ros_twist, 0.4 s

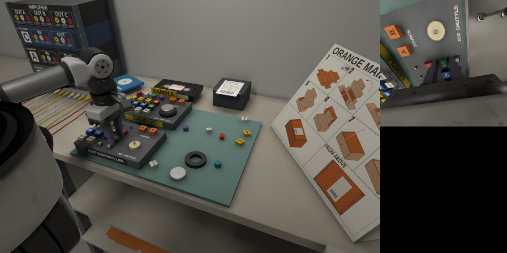R 600 286 37, 0 0 -100, -99 -12 0, 28. Base. Camera 227 -218 470, 69 45 -57, 52 -85 -4

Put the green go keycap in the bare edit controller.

twist: {linear: {x: 0.085, y: -0.076, z: 0.054}, angular: {x: 0.01, y: 0.01, z: 0.02}}
gripper: {position: 0.038}
cmd_vel: {linear: {x: 0.000, y: 0.000}, angular: {z: 0.000}}
